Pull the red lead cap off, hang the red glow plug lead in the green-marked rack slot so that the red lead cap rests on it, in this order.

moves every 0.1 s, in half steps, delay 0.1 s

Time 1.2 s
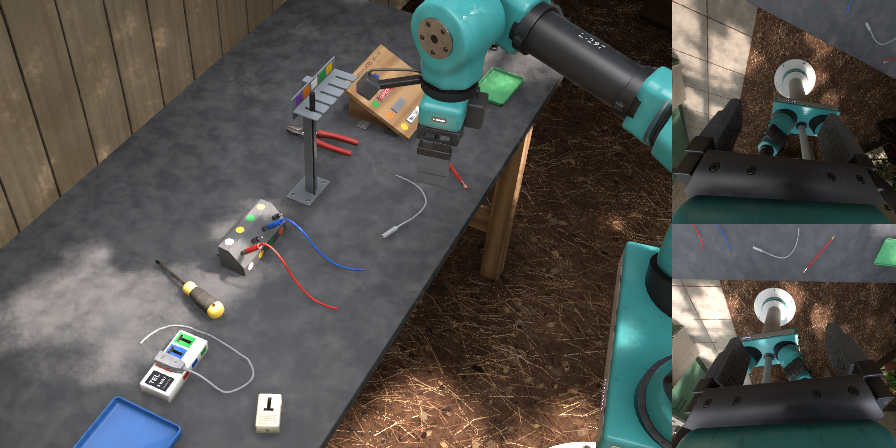C545 R561698577500600500531500595094 L536689465499600500532500595094

hold
L493508505
L483518516
L472530528500502500500
L463540537
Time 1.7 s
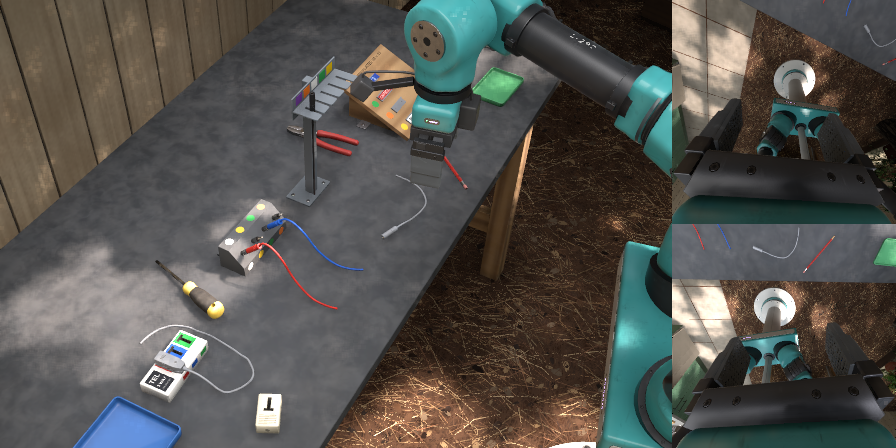C545 R561698577500600500531500595094 L534692468499600500532500595094

L451552547501502503500
L444560552
L440564557501504503500
L439566559503506504500
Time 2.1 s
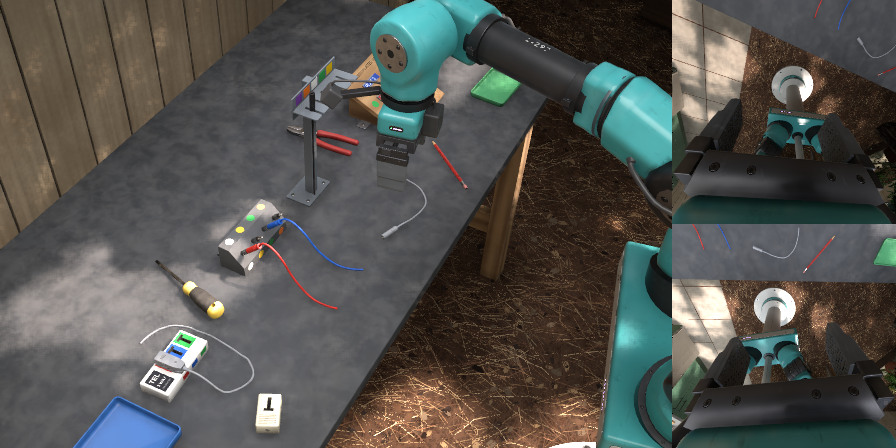C545 R561698577500600500531500595094 L523703478498600501533500594094

L441568558503504504500
L441568558502504505491
L440568557502504505500
L441566555503506504486
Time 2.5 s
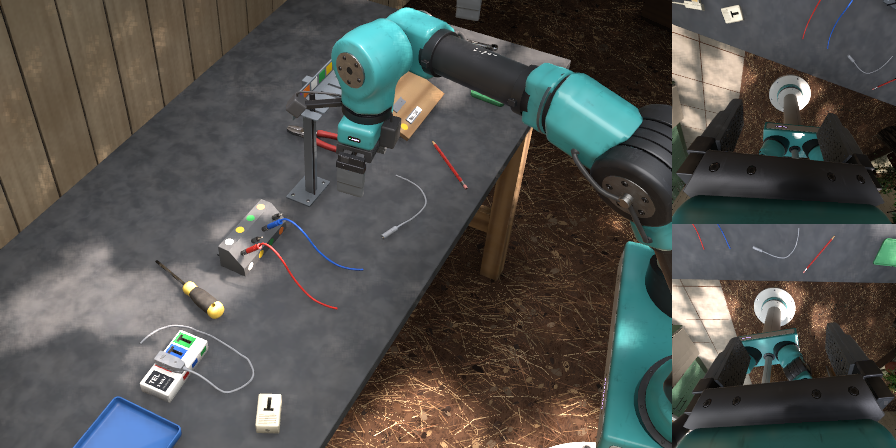C545 R561698577500600500531500595094 L510718491495600502537500593087

L440570557503506504500
L442568556502504505492
L442570556502506505500
L445568555503506504493
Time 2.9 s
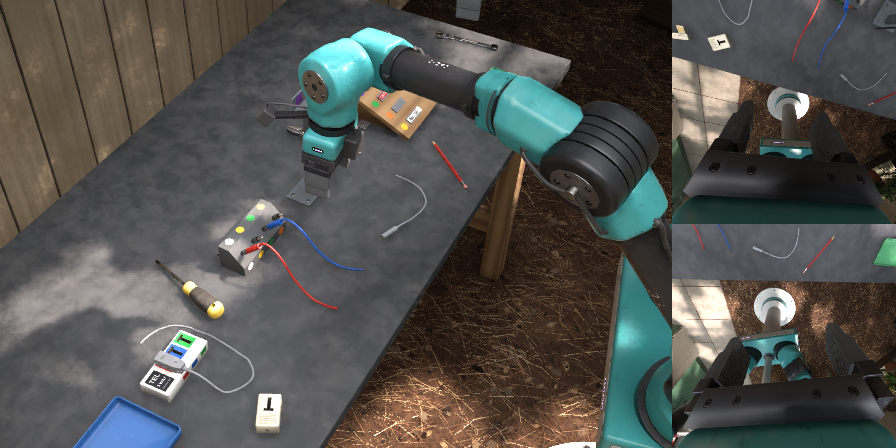C545 R561698577500600500531500595094 L497733503493600503540500591069

L443572554503504504500
L443572554502504505492
L443574554502506505500
L446574553502506505493
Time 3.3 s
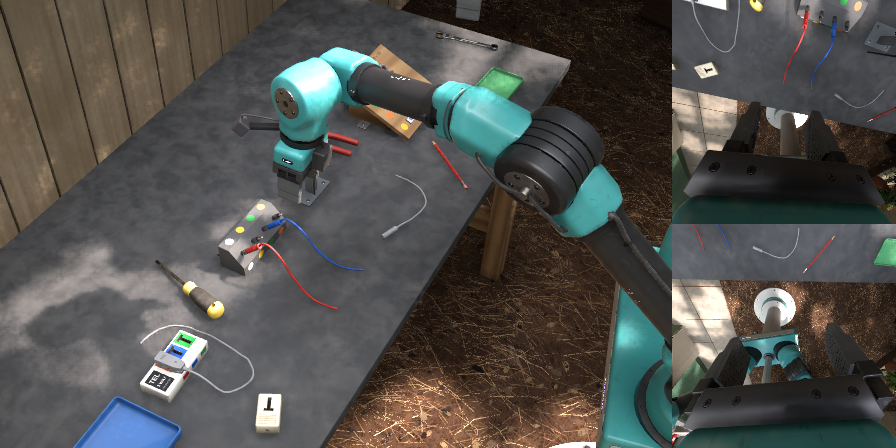C545 R561698577500600500531500595094 L484749516491599505544499590054

L448576550501506503500
L448578550501504503492
L449580548502504505500
L451580547502504505495
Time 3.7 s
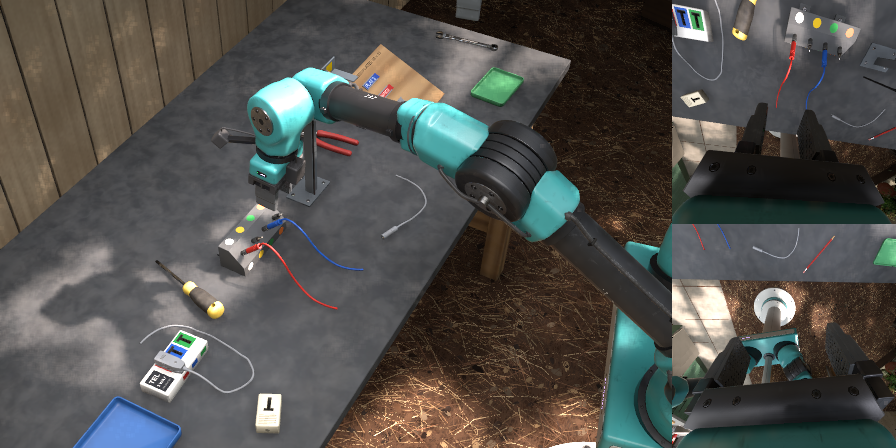C545 R561698577500600500531500595094 L473766527489599506547500588039

L454584546503504504500
L459588542503504504500
L465584534501504503500
L474576525
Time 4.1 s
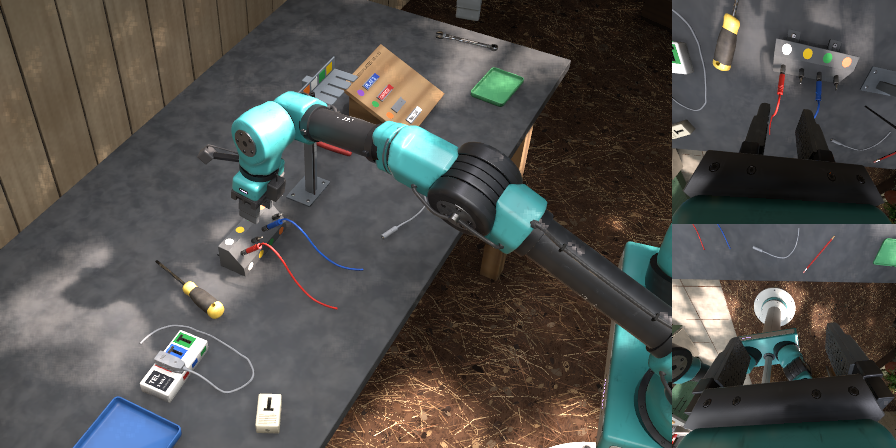C545 R561698577500600500531500595094 L463785536487599508550500587034

L483560516501502503500
L490546511
L495528504
hold
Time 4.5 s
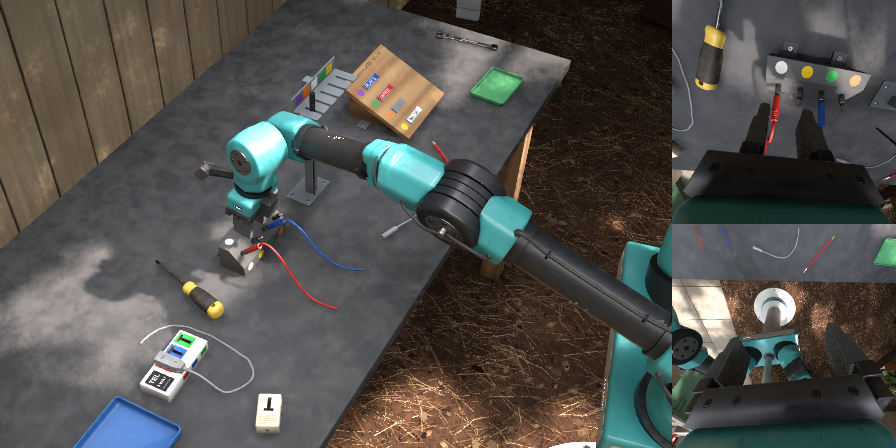C545 R561698577500600500531500595094 L460797539486599508551500586034

L500502500
hold
hold
L498506499
L496516495500500500492
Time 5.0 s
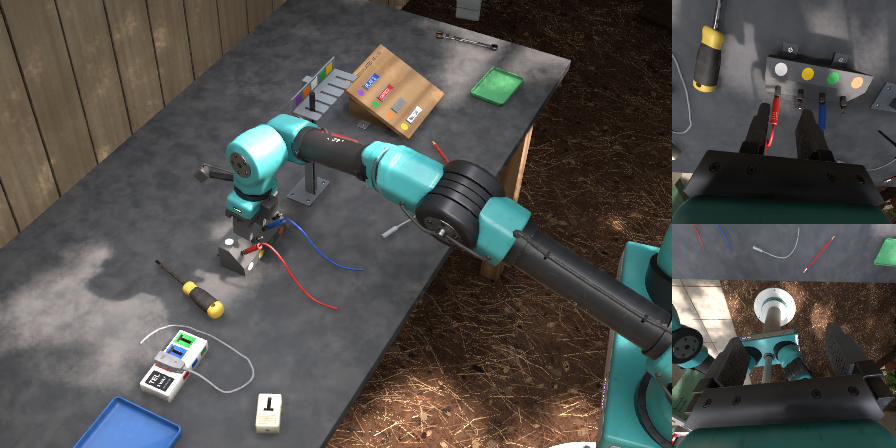C545 R561698577500600500531500595094 L460797539486599508551500586034

L492532494502498501500
L490544493502498501494
L490546493
L493538496
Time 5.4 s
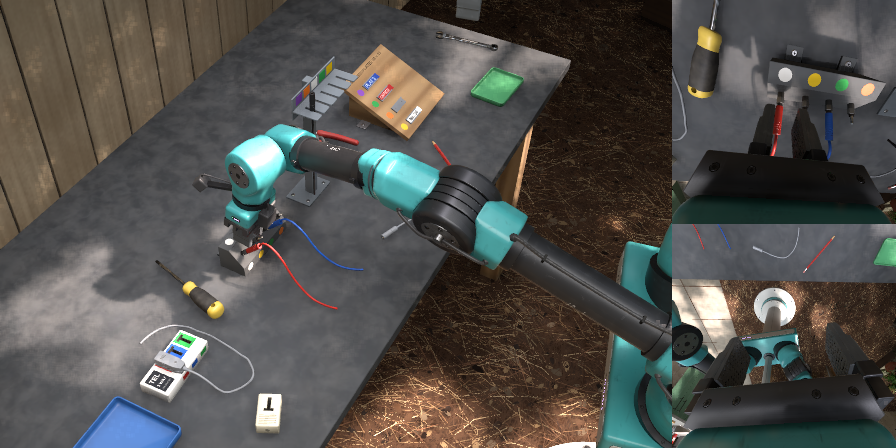C545 R561698577500600500531500595094 L459804538486599509551500586024

L495528502
L496520503
L498510499499498502500
hold
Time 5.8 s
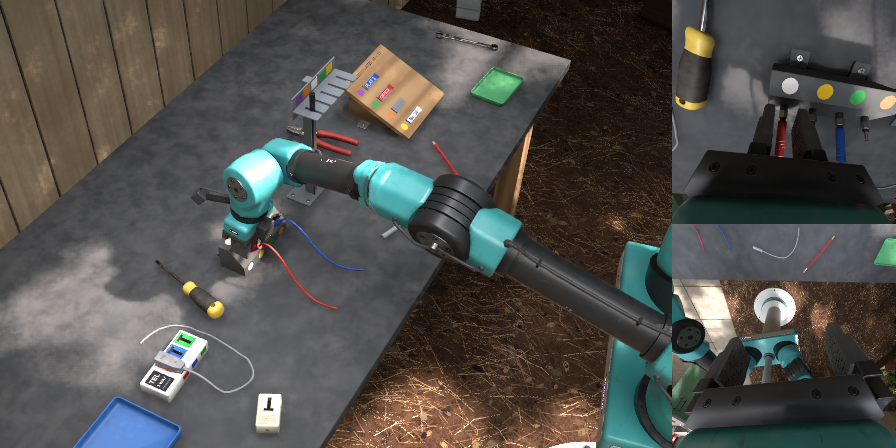C545 R561698577500600500531500595094 L457810538485599509551500586024

L500500500500500500500
L499500502500500500476
L500500500500500500500
hold
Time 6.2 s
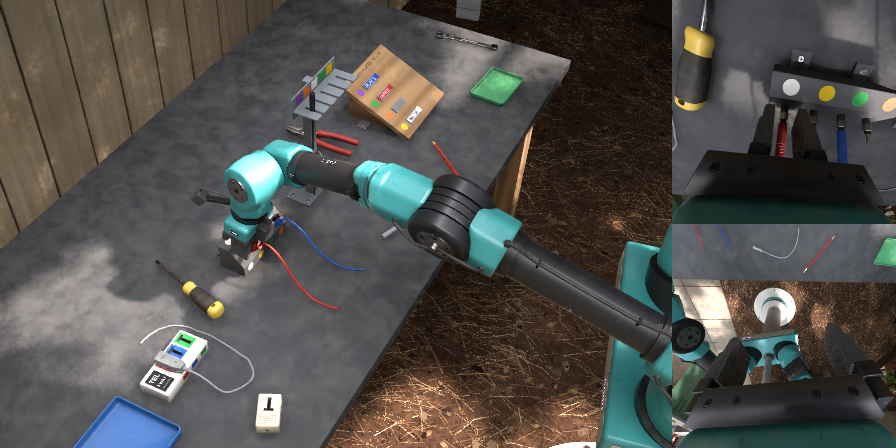C545 R561698577500600500531500595094 L457811538485598508550500587020

hold
hold
L501498498
L504494497
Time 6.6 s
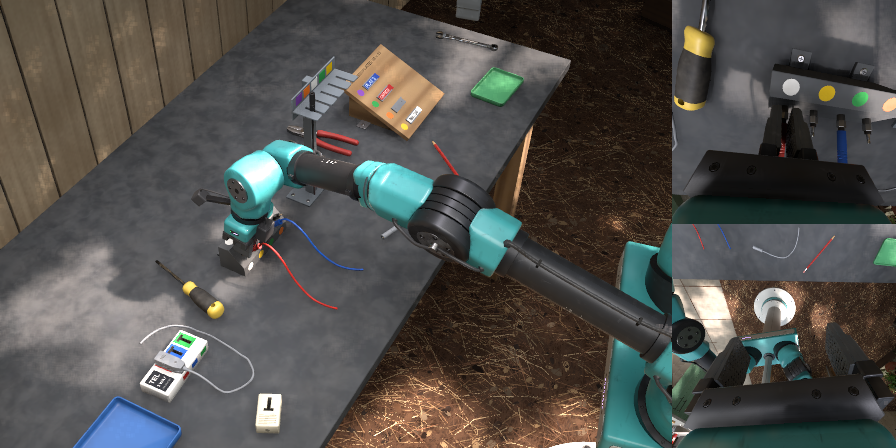C545 R561698577500600500531500595094 L457811538485598509550500587010

L509488496
L515482492
L520476488
L522474489
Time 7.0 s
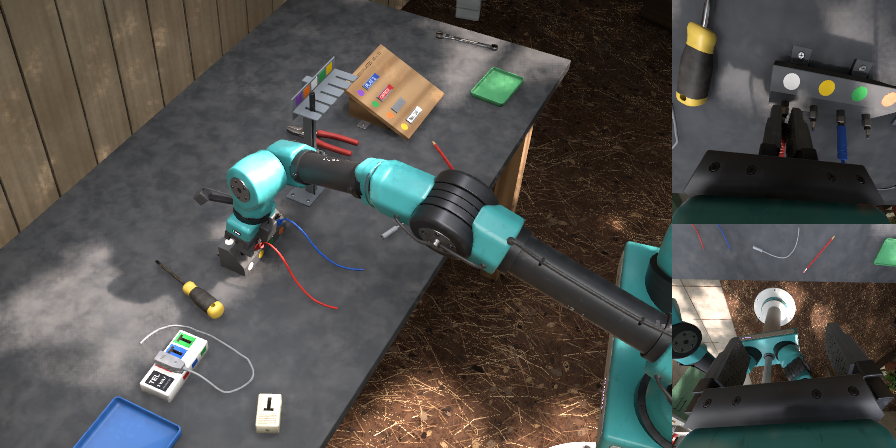C545 R561698577500600500531500595094 L459809537484598509550500587010

L515484492
hold
L500500500
hold
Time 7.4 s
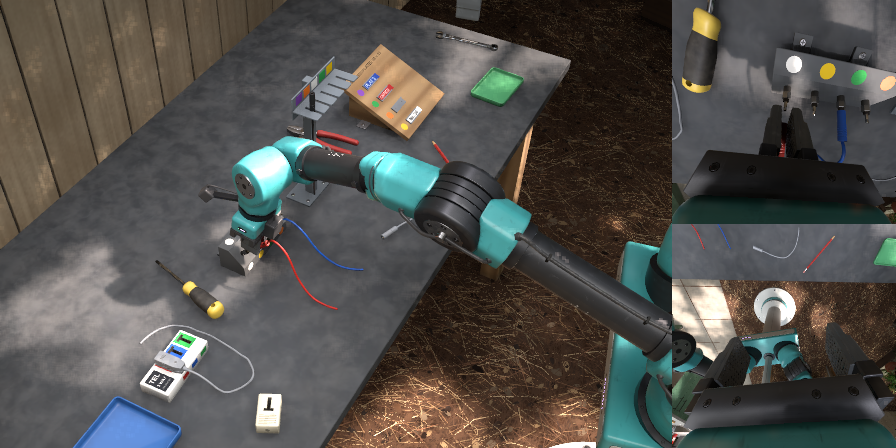C545 R561698577500600500531500595094 L461806536485598508550500587010

L500498500
L506490496504502502500
L517476493510506503500
L524458492517510506500
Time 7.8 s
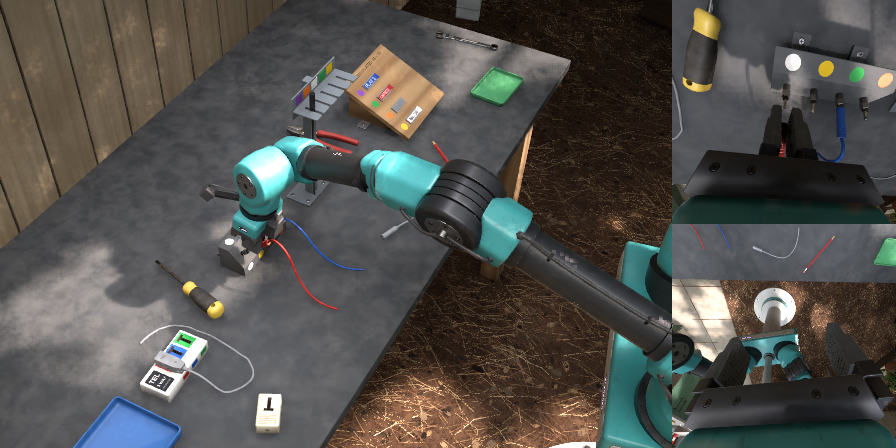C545 R561698577500600500531500595094 L462805535484598511551499586010

L527444491521512511500
L528436494526510515500
L528432498529510517500
L529434506528510519500
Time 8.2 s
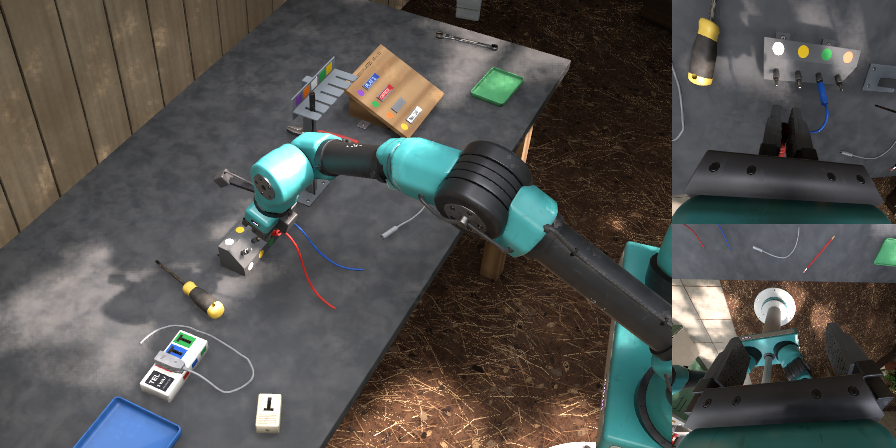C545 R561698577500600500531500595094 L468792534476593529558490581010

L528434512528508521500
L528434516528506523500
L528438519528506525500
L531440523526506524500
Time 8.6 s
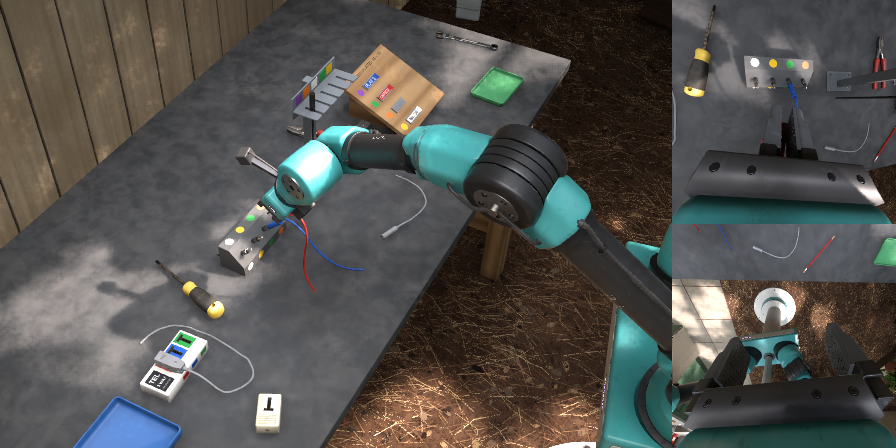C545 R561698577500600500531500595094 L475778536464579549565484574010

L533442528526506524500
L535446533527504527500
L537450537524502528500
L542454541524502528500
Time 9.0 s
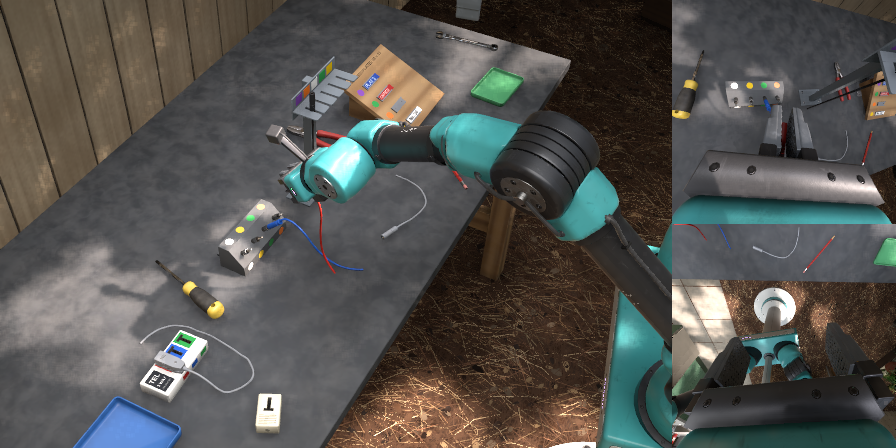C545 R561698577500600500531500595094 L482765543452560565571483568010

L544458545523500530500
L544462550521500529500
L543462551521498529500
L545466552520498531500
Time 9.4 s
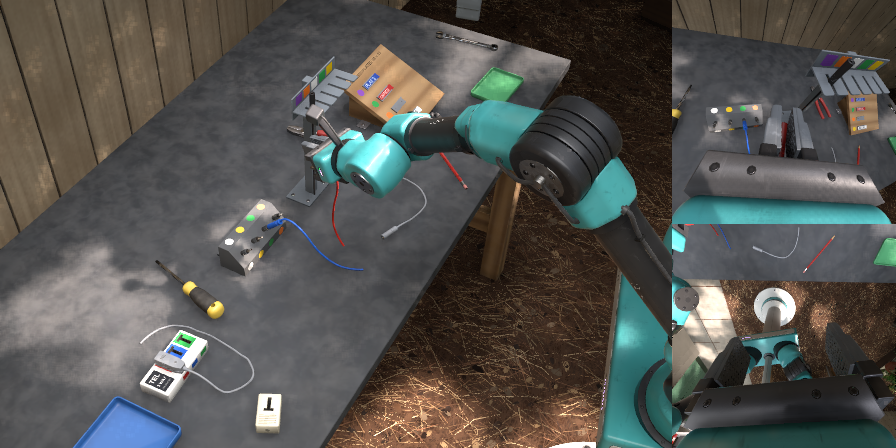C545 R561698577500600500531500595094 L492756553442536573574488566010

L546468555519496532500
L543472556520494531500
L543476556519492530500
L541476557518490531500
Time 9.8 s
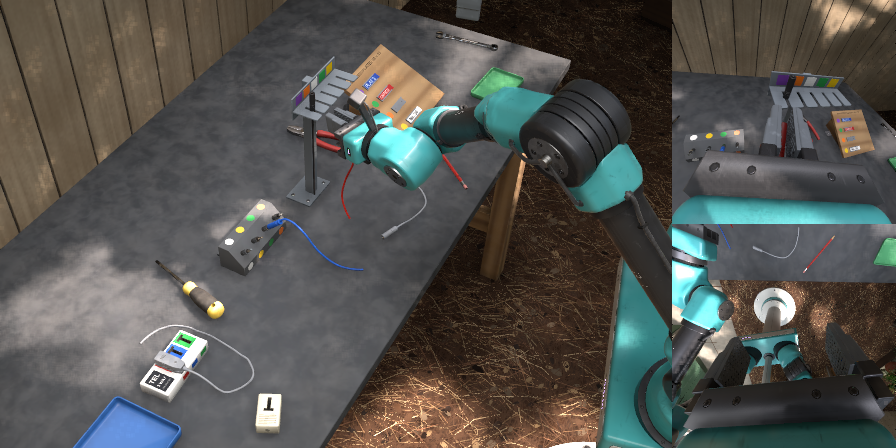C545 R561698577500600500531500595094 L502749564433510574574495567010

L539478560518488531500
L534480560519488530500
L530484560519486530500
L521488560519484528500
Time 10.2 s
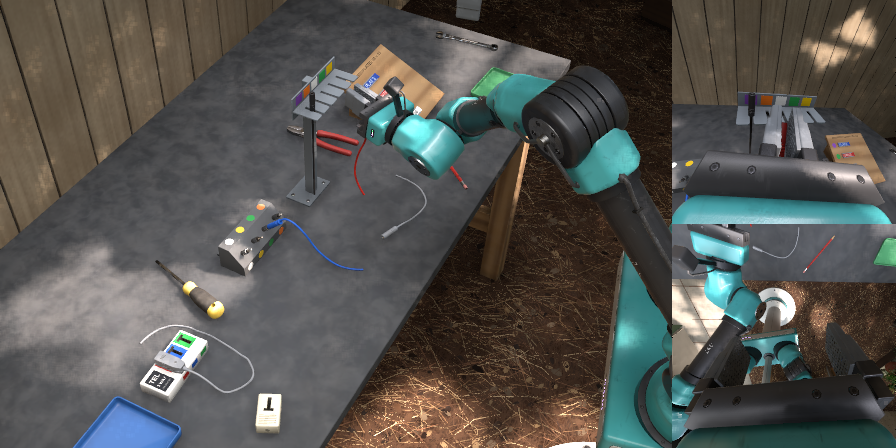C545 R561698577500600500531500595094 L510744577428485567568502573010

L512492560520482526500
L501496550520482523500
L489500539517482520500
L482502527514484516500
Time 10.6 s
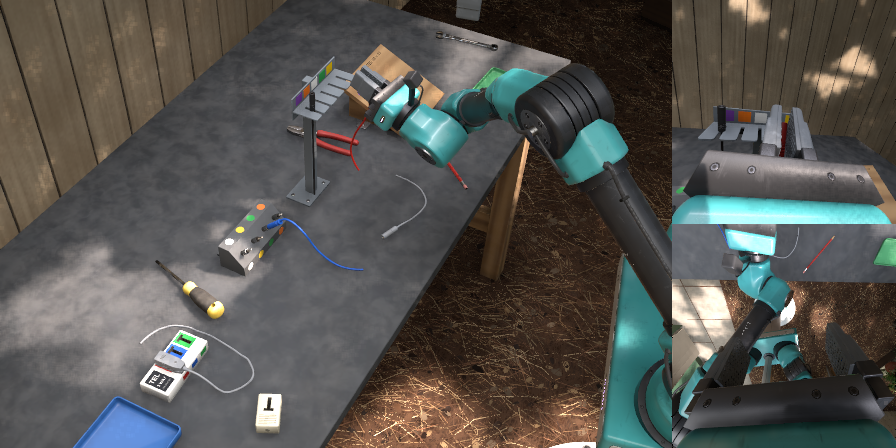C545 R561698577500600500531500595094 L512743589425462553557502582010

L486504515510488512500
L490502506506492505500
hold
L498500499502500501500
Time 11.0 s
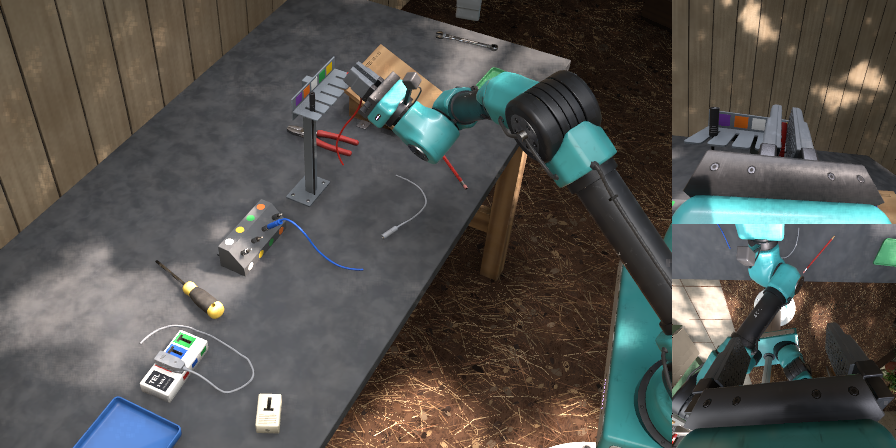C545 R561698577500600500531500595094 L509743592423453544550500587010

hold
hold
hold
hold
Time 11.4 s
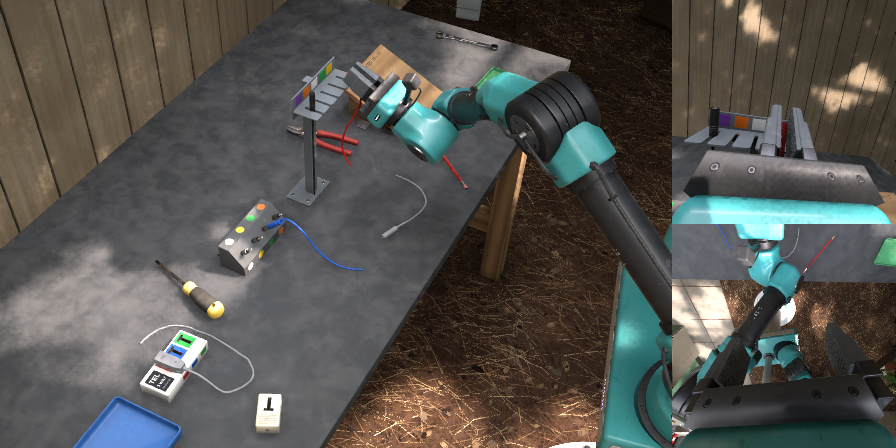C545 R561698577500600500531500595094 L509743592424453544550500587010

hold
hold
hold
hold
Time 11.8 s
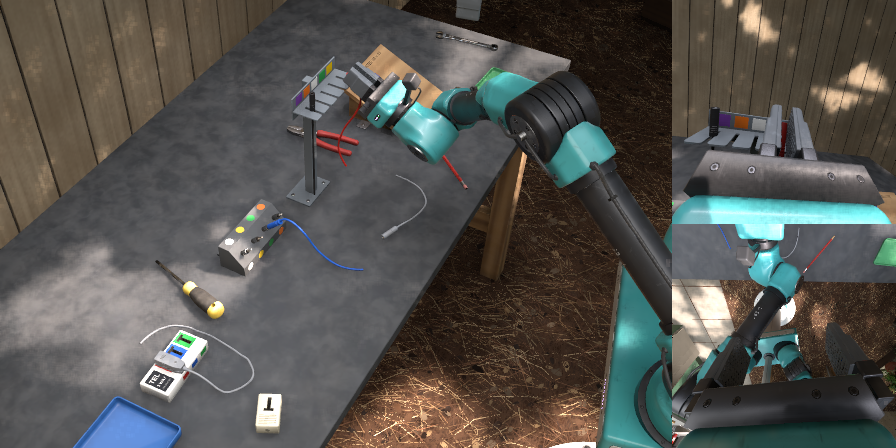C545 R561698577500600500531500595094 L509743592424453544550500586010

hold
hold
hold
hold
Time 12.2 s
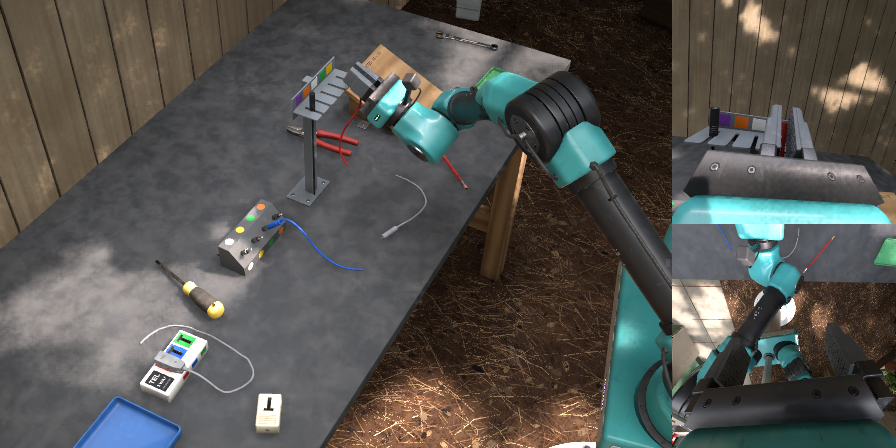C545 R561698577500600500531500595094 L509743592424453544550500586010

hold
L494498504497500496500
L486498506494498490500
L478498509492496485500
L472498511489498481500
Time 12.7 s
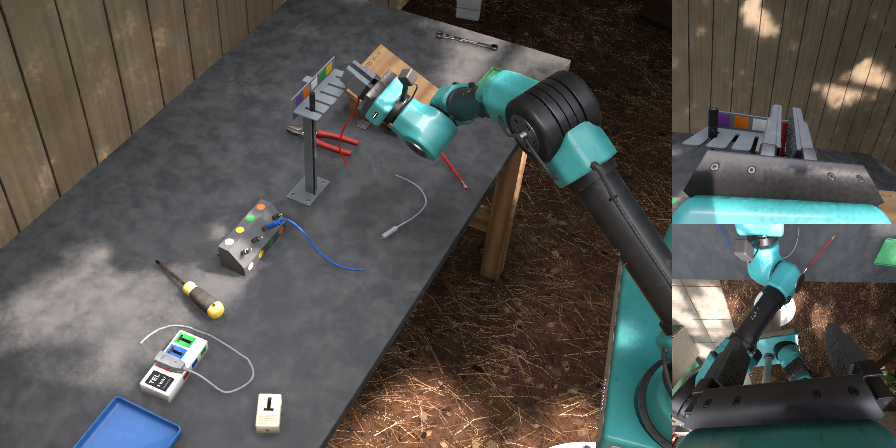C545 R561698577500600500531500595094 L507743593421458545549500587010

L469498513493498487500
L469498513
L472502515
L478502511
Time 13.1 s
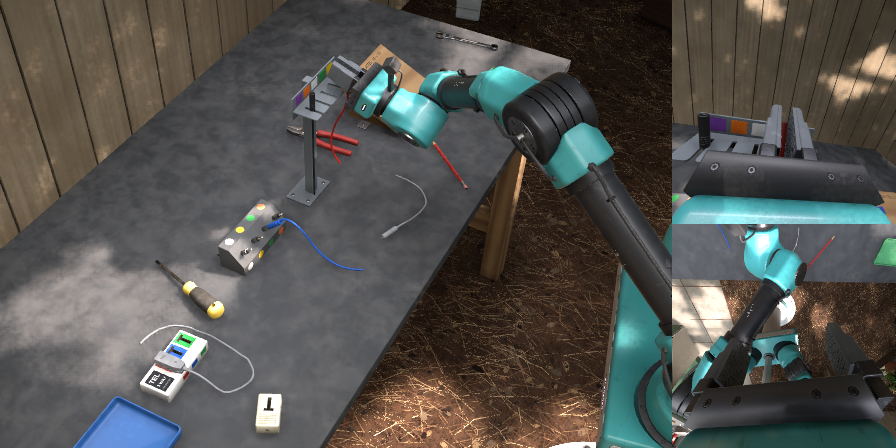C545 R561698577500600500531500595094 L500743595418465545548500588010

L487506509
L494506504
hold
hold
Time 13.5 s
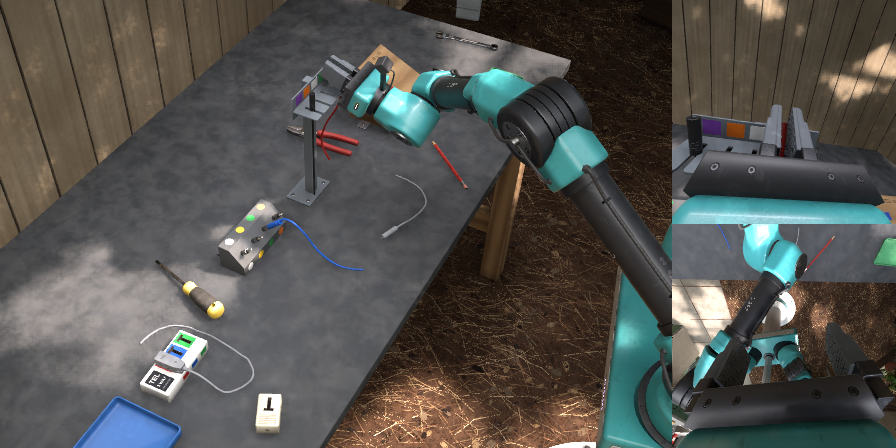C545 R561698577500600500531500595094 L497744597418465545548500588010

hold
hold
hold
hold
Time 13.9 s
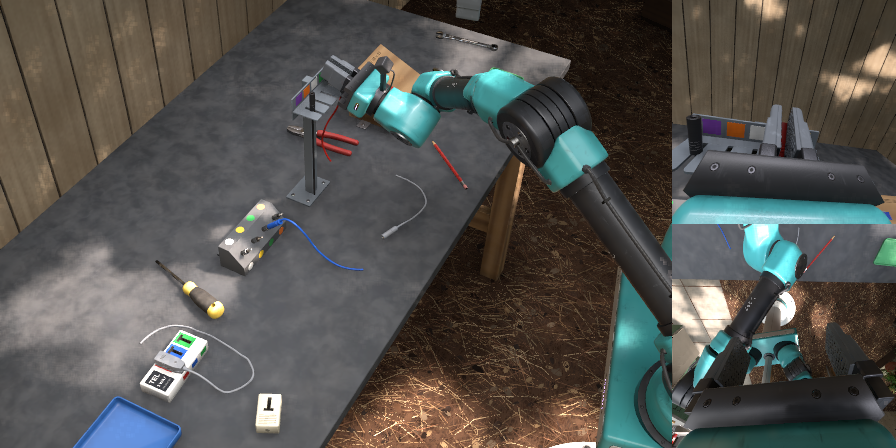C545 R561698577500600500531500595094 L497744597418465545548500588010

hold
hold
hold
hold
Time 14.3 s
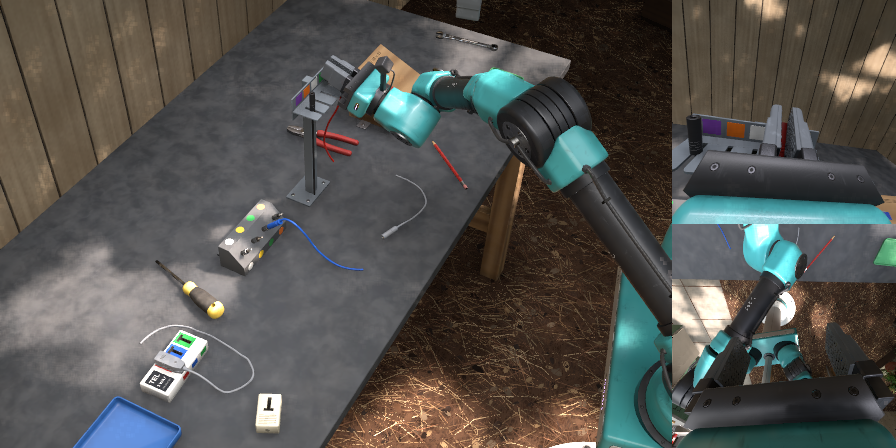C545 R561698577500600500531500595094 L497744597418465545548500588010

L500500500500500500510
L500500500500500500509
hold
hold
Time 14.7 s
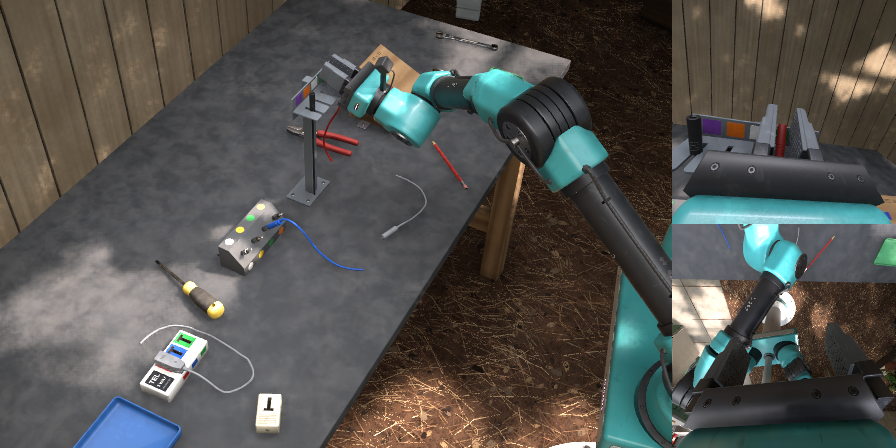C545 R561698577500600500531500595094 L497744597418465545548500588019

hold
L506498496
L515498492
L528494485
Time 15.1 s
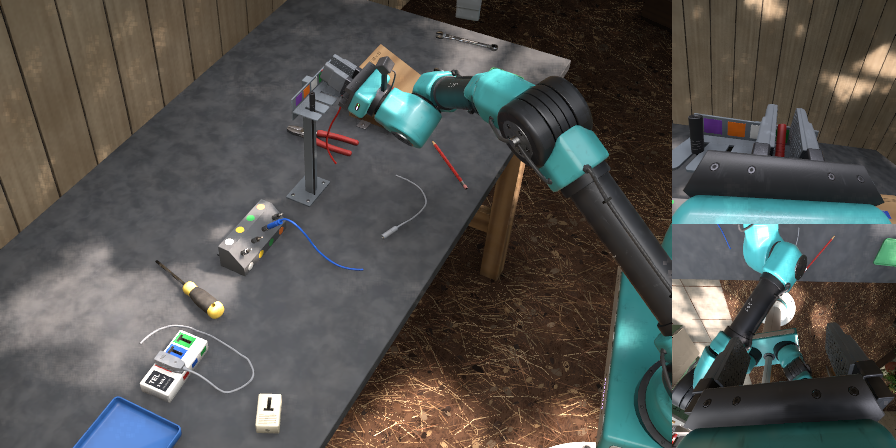C545 R561698577500600500531500595094 L498744596418465545548500588019

L538490479500500500512
L547486474
L550482472500500500523
L548480475
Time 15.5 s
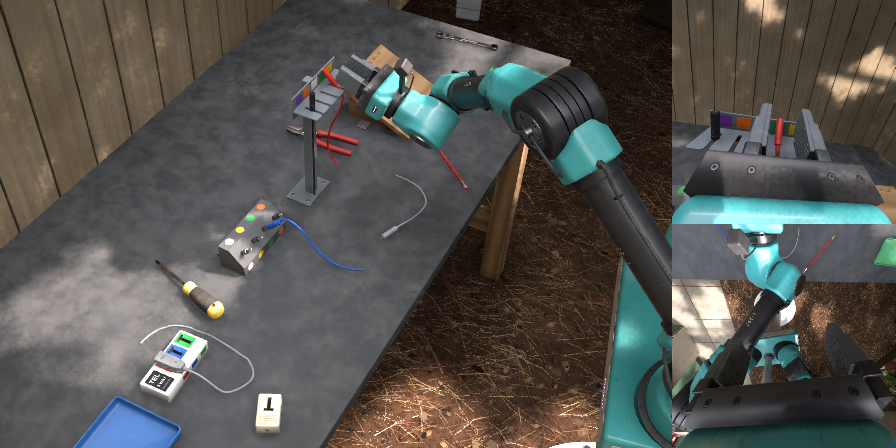C545 R561698577500600500531500595094 L507741591418466545548500588035

L540482480500500500510
L528488485
L519492489
L509496496
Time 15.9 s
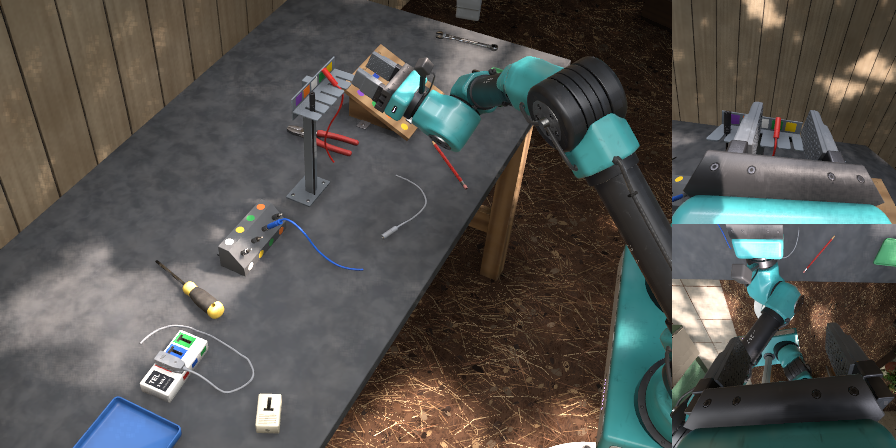C545 R561698577500600500531500595094 L515738587418466545548500588049

L503498499
hold
hold
hold
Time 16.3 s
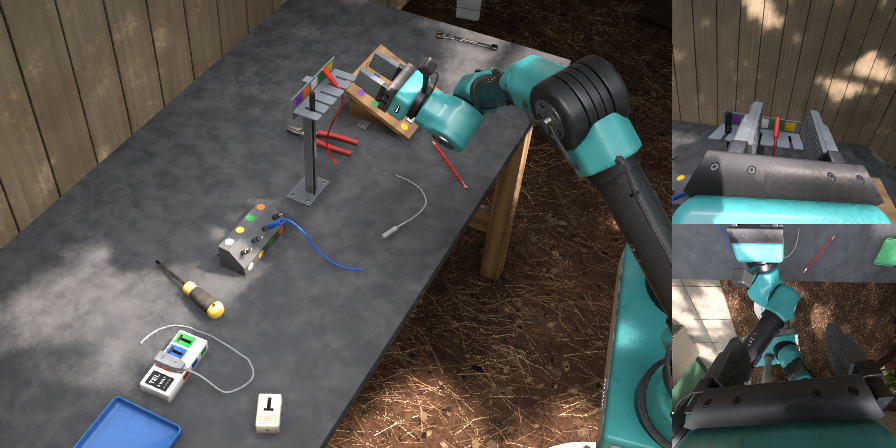C545 R561698577500600500531500595094 L516738587418466545548500588049

hold
hold
hold
hold
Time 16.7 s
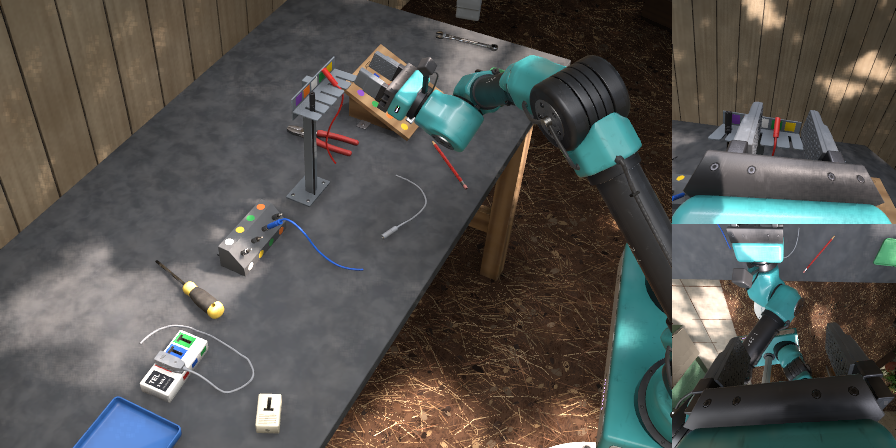C545 R561698577500600500531500595094 L516738587418466545548500588049

hold
hold
hold
hold
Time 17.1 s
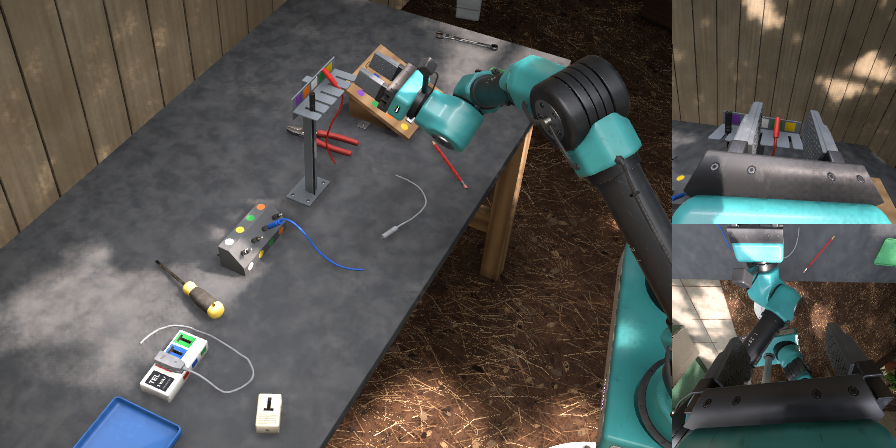C545 R561698577500600500531500595094 L516738587418466545548500588049

done
